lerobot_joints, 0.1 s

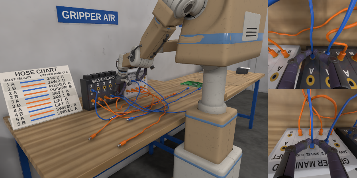R joints 51 -9 -23 44 -33 -71 -32, 562 -75 135, 33 10 -94, 0 99 10, 3, tips 0 -10 146, 0 9 147. L joints 41 -6 -23 47 -17 -63 -50, 558 115 71, 37 -9 -92, 1 100 -10, 2, tips 0 9 147, 0 -9 147. Torso joints 672. Base. Camera -352 835 416, 71 -66 -27, -69 -73 -3
{"right_j1.pos": 50.8, "right_j2.pos": -8.6, "right_j3.pos": -23.3, "right_j4.pos": 43.8, "right_j5.pos": -33.1, "right_j6.pos": -71.0, "right_j7.pos": -32.0, "right_grip.pos": 2, "right_thumb_x.pos": 0.0, "right_thumb_y.pos": -10.5, "right_thumb_z.pos": 145.9, "right_index_x.pos": 0.0, "right_index_y.pos": 9.0, "right_index_z.pos": 146.8, "left_j1.pos": 41.1, "left_j2.pos": -5.5, "left_j3.pos": -22.6, "left_j4.pos": 46.6, "left_j5.pos": -16.5, "left_j6.pos": -63.4, "left_j7.pos": -50.1, "left_grip.pos": 1, "left_thumb_x.pos": 0.0, "left_thumb_y.pos": 9.0, "left_thumb_z.pos": 146.9, "left_index_x.pos": 0.0, "left_index_y.pos": -9.2, "left_index_z.pos": 147.5, "t1.pos": 671.9, "forward.pos": 0.0, "left.pos": 0.0, "turn_left.pos": 0.0}

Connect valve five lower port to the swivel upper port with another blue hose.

{"right_j1.pos": 50.2, "right_j2.pos": -8.3, "right_j3.pos": -23.5, "right_j4.pos": 45.1, "right_j5.pos": -33.0, "right_j6.pos": -70.9, "right_j7.pos": -31.7, "right_grip.pos": 0, "right_thumb_x.pos": 0.0, "right_thumb_y.pos": -4.0, "right_thumb_z.pos": 143.3, "right_index_x.pos": 0.0, "right_index_y.pos": -0.3, "right_index_z.pos": 143.2, "left_j1.pos": 40.4, "left_j2.pos": -5.2, "left_j3.pos": -23.0, "left_j4.pos": 48.1, "left_j5.pos": -16.3, "left_j6.pos": -63.6, "left_j7.pos": -49.8, "left_grip.pos": 0, "left_thumb_x.pos": 0.0, "left_thumb_y.pos": 0.5, "left_thumb_z.pos": 143.3, "left_index_x.pos": 0.0, "left_index_y.pos": 2.2, "left_index_z.pos": 143.0, "t1.pos": 671.9, "forward.pos": 0.2, "left.pos": 0.0, "turn_left.pos": 0.0}
